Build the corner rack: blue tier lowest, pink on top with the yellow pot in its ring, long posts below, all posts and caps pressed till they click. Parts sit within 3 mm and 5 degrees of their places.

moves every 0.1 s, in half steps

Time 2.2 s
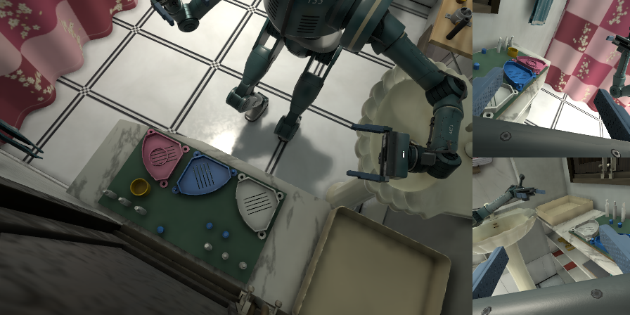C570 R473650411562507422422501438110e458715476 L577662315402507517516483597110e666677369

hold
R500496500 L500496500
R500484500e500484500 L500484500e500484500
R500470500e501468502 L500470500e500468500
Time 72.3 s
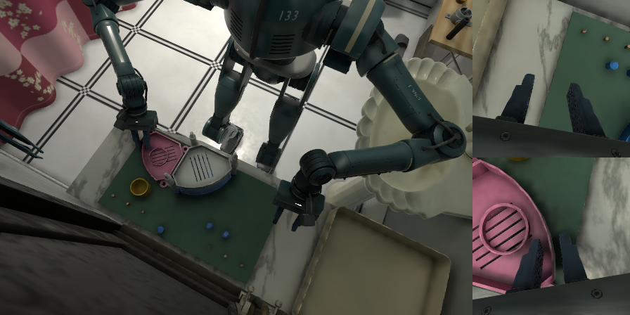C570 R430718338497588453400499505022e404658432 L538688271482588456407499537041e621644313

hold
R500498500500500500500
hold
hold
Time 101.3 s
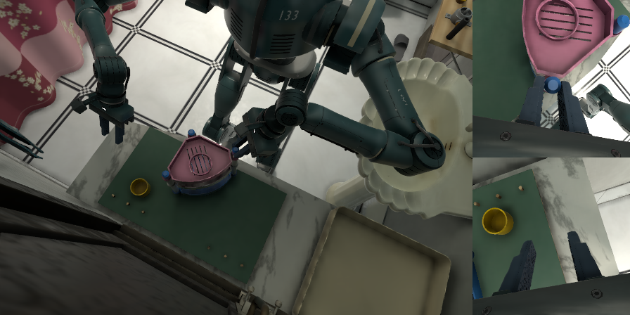C570 R417688332475588460415500553040e402649422 L505673317450586490480500598018e604640304

L498514501
L500514500
L500516500
L500516500
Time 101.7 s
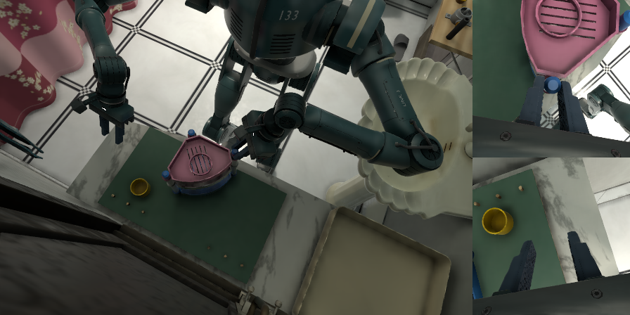C570 R417688332475588460415500553040e402649422 L505676318450586490480500598018e605642304

hold
L500502500
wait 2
L500508500
L500516500
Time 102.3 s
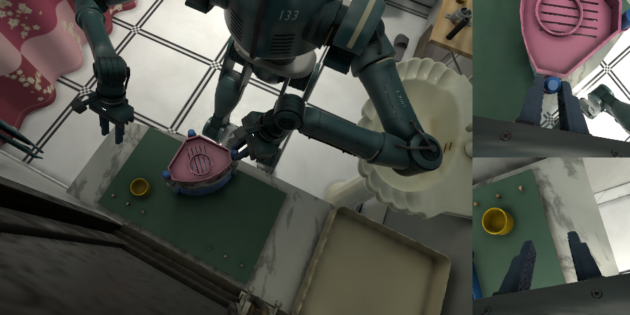C570 R417688332475588460415500553040e402649422 L505678318450586490480500598018e605643305

L500518500
L502520499501498497500
L502524499
L502528499
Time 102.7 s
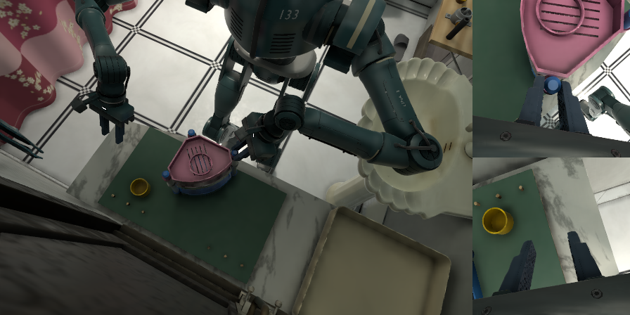C570 R417688332475588460415500553040e402648423 L505679317449586489480500598018e605643305

hold
hold
L500514500
L500502500
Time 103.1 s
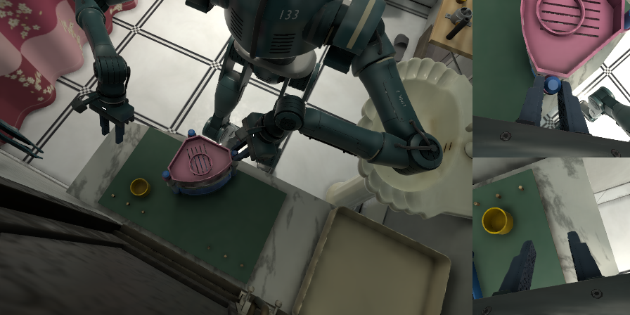C570 R417688332475588460415500553040e402649423 L505679317449586489479500598018e605643305

L500500500
L500500500501502497510
hold
L500500500500500500500
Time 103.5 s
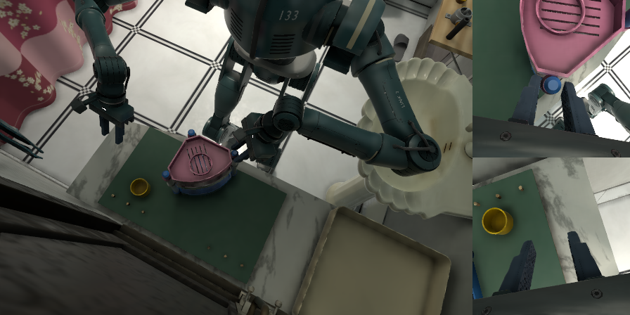C570 R417688332475588460415500553040e402649422 L505679317451587490480500598028e604643305

hold
R501502497 L500496500500498500500
R508510483500494500500 L503478501500490500500
R517522469500488500534 L507458501500480500500
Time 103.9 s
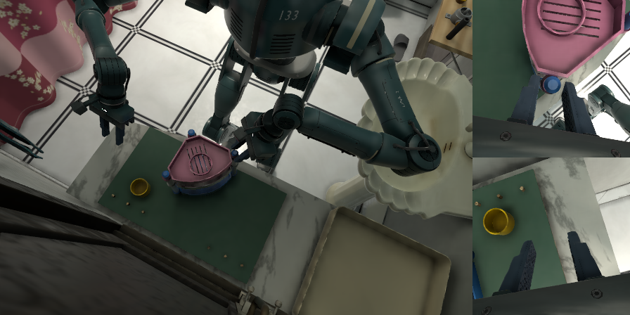C570 R417688331475588460415500552040e402649421 L505678317451587489478500598028e604642304

R527534451498482501500 L516458491500472500500
R533544437498476501500e513518450 L526466475501466497512
R535548430498474501500 L538484457501464497500e525480507
R537546429496474502500 L545502443500466500500
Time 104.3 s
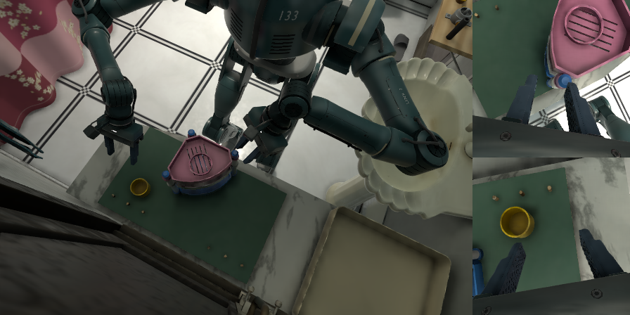C570 R424697318482588455407500537070e405653411 L511670312456587478454500589039e606638304

R537546431496476502500 L551520432500466500500
R535544435498476501500 L556534423502466499500
R529538446498480501500 L557540420502466499500
R521526462498486501500 L555538421499464498500
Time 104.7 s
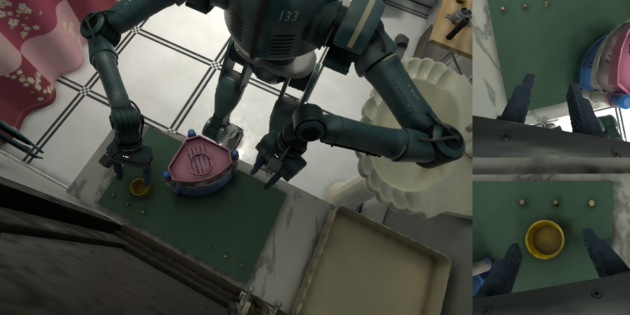C570 R430706305489587452402500522074e410659400 L521675298462587469436499576040e617639310

R510512483 L549534428499466498500
L544532432500466500500
L543532433500464500500
L539530439501466497500e503502503
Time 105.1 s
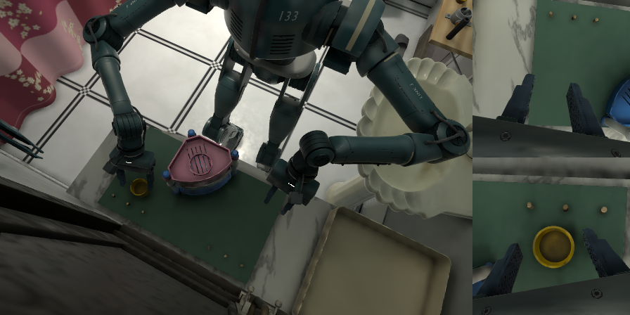C570 R432708301491587451402499517074e411659398 L532683281473588460416499554040e621642312

L533526446501468497500
L525520458500474500500
R500502500 L514512478500484500500
L506502493
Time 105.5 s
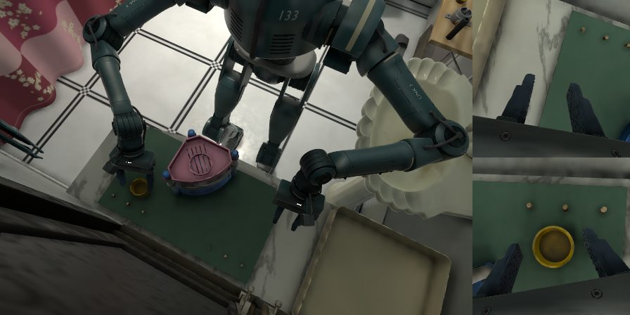C570 R432709301491587451402499518074e411659399 L538688272482588457407500537040e621642313

hold
hold
R500520500
R499538498
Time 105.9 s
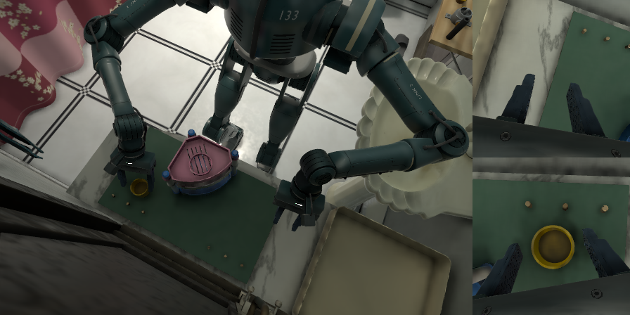C570 R432712301491587451402499518074e412660399 L538687271482588456407500537040e621642313

R501540497
R502528499
R500514500499500498500
hold
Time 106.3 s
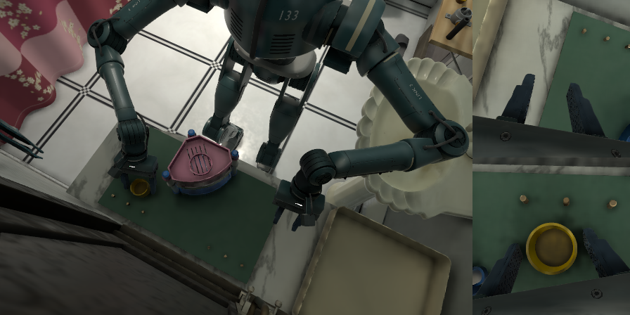C570 R432717301491587451402500518074e413662399 L538687271482588456407500537040e621642313

hold
R500500500500500500475
hold
hold
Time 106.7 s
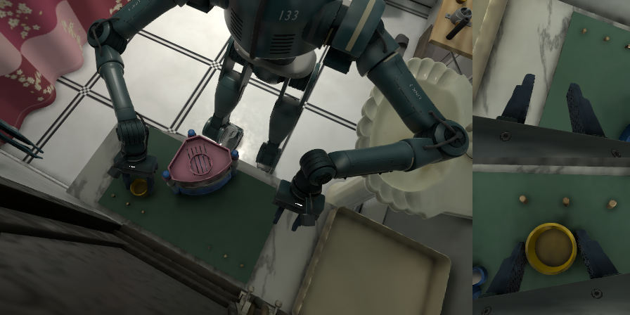C570 R432717301492587451402500518055e413663399 L538687271482588456407500537040e621642312

hold
hold
hold
R500500500500500500494
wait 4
R500478500
R503454503
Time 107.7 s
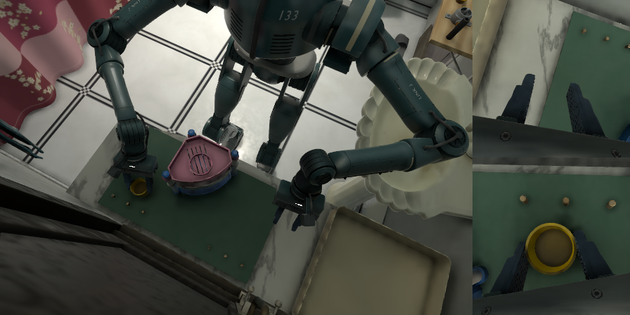C570 R432715301492587451402500517053e412662399 L538688271482588456407500537040e621642312

R517432514 L500500500
R534418527500498500500
R537412530
R534412527
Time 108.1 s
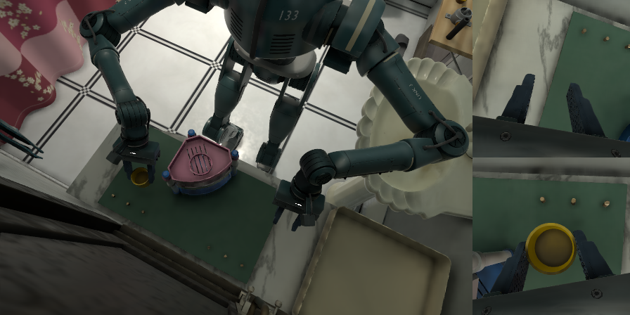C570 R437700305492586450401500517053e410656400 L538687271482588456407500537040e621642312

R533410525
R533412525e494460487
R537414525
R541418523503498501500
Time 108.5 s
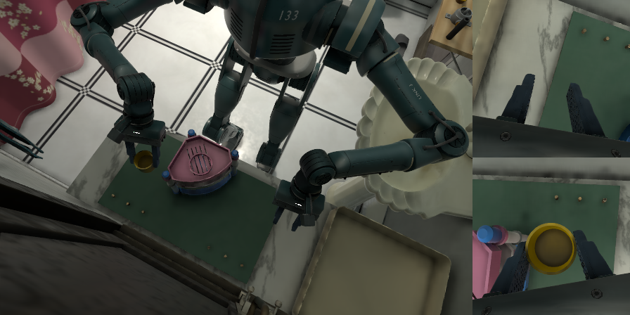C570 R445679311492586450401500517053e408648398 L538688271482588456407500537040e621642312

R556428517
R573444512500498500500
R586468501
R591492493500498500500
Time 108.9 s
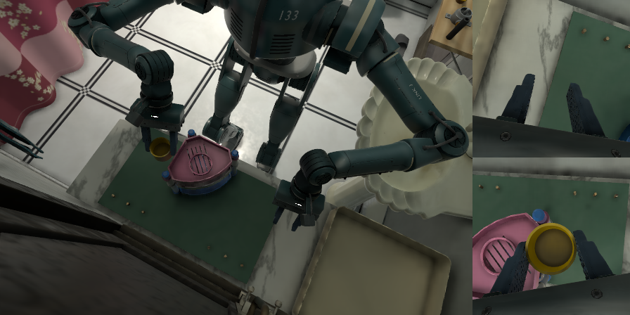C570 R458666313492587451401500516053e412643388 L538688271482588456407500537040e621642312

R592516486
R586530482
R567530484
R547524488499498498500
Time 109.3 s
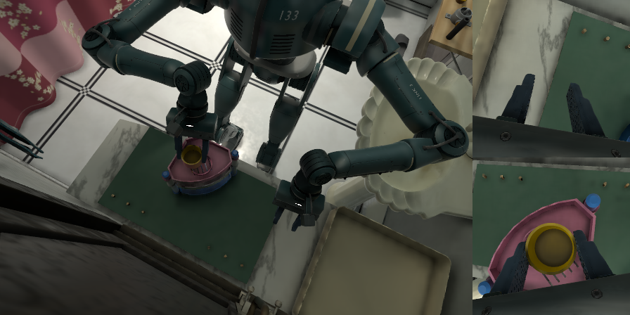C570 R479671310492587451401500515053e423645375 L538688271482588456407500537040e621642312

R525512493
hold
R500500500
hold
R498502501
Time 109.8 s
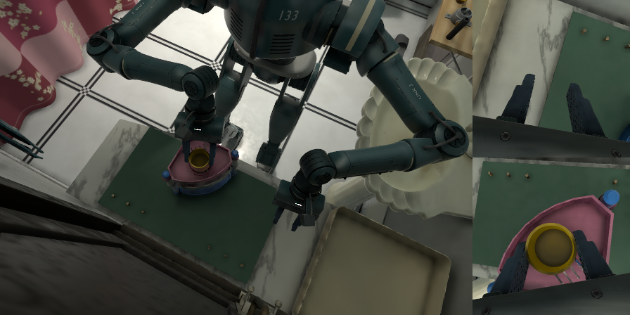C570 R482672309493587451401501514053e424646374 L538687271482588456407500537040e621642312

R498508501
R500516500
R500518500500502500500
R500518500
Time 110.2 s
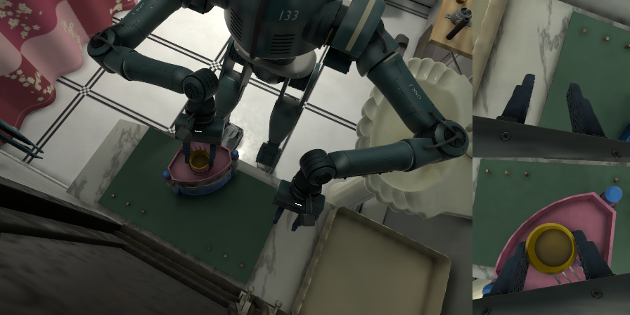C570 R482675309493587451401501515053e424648374 L538688271482588456407500537040e621642312

R500514500
R500512500
hold
hold
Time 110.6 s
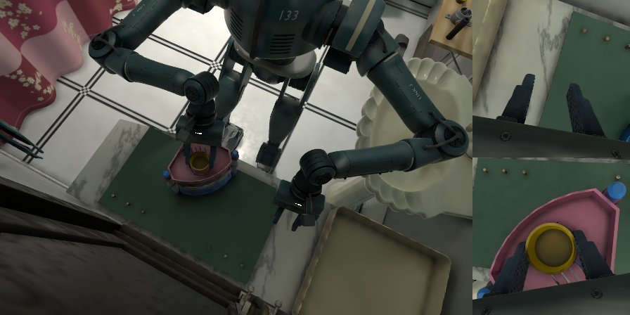C570 R482677309493587450401501515053e424649375 L538687271482588456407500537040e621642312

R500502500500500500512
hold
hold
hold
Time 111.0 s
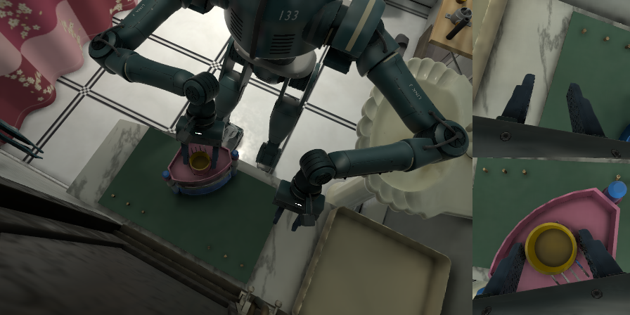C570 R482678309493587450401501515065e424649375 L538688271482588456407500537040e621642312

R500496500
R500482504
R500462511
R495446518
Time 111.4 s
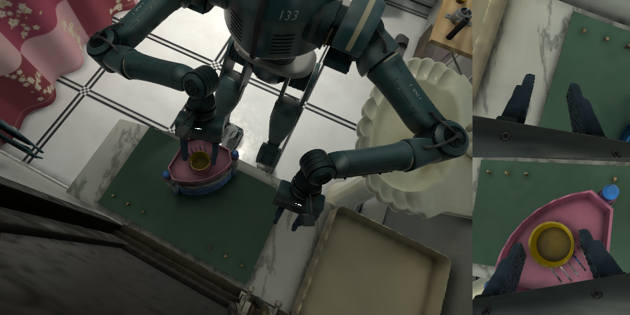C570 R482674310493587450401501515065e424647374 L538688271482588456407500537040e621642312

R481438521
R457448521
R435464522
R421480519
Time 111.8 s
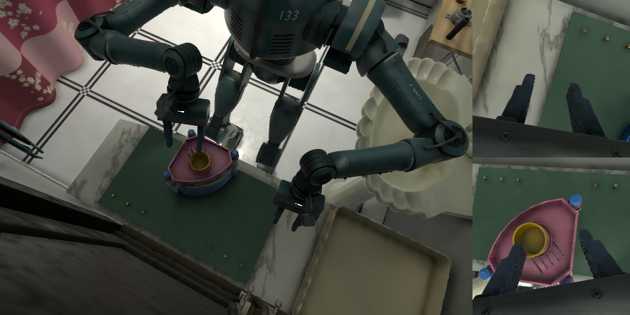C570 R473663315493587450401501515065e418642380 L538688271482588456407500537040e621642312

R420486516
R434490509
R455494502
R476498500
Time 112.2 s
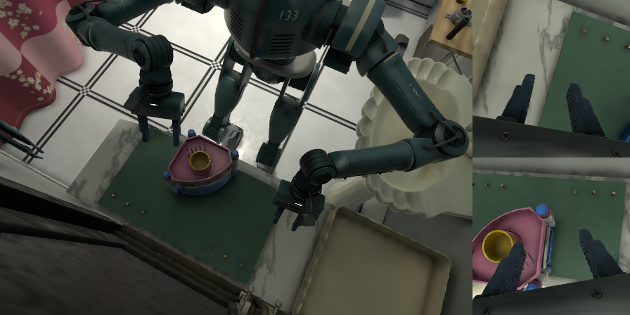C570 R458660317493587450401501515065e411642390 L538688271482588456407500537040e621642312

hold
hold
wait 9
R499500498
hold
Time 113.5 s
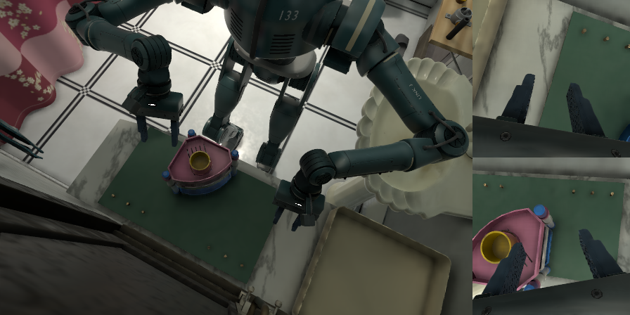C570 R458660317493587450401501515065e411641391 L538687271482588456407500537040e621642312

R500500500
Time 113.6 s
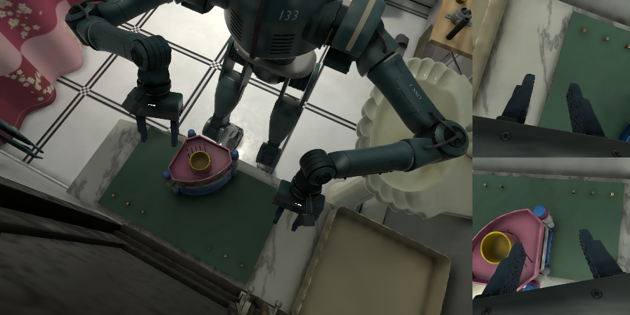C570 R458660317493587450401501515065e411641391 L538688271482588456407500537040e621642312

done
